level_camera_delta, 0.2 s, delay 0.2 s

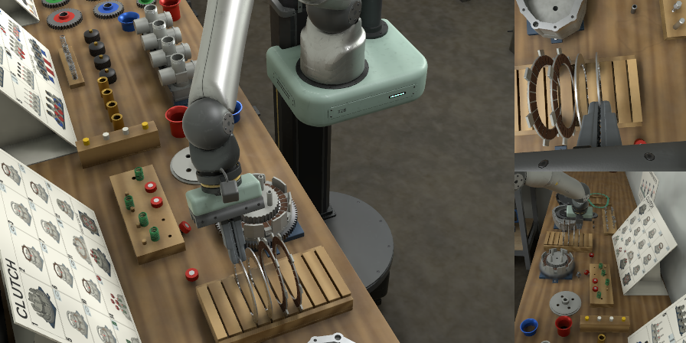R -75 896 768, 14 92 -36, -93 0 -36, 1. Base. Camera 1024, -3 68 73, 100 5 0

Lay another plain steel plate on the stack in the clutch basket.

R491445522500500500499 B500500500
